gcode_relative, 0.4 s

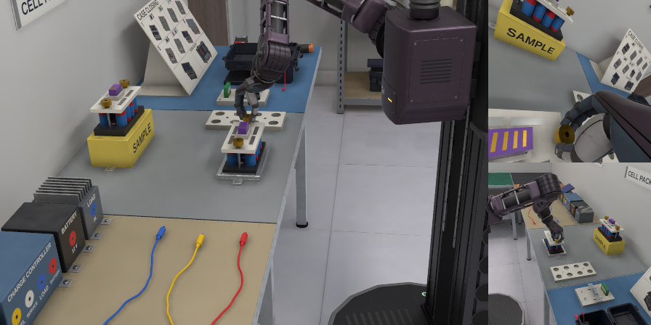R 429 -186 880, 0 1 -100, 58 -81 -1, 19, tips 12 23 104, 20 55 105, 6 55 105, -8 35 48, -18 34 43. Base. Camera 519 1373 1562, -4 -89 -46, -100 7 -5

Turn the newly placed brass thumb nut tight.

G91 G1 X0.3 Y-0.5 Z0.5 A-0.2 B-0.3 C-42.3 S4.7
M100 (middle) 0.4 1.2 0.7
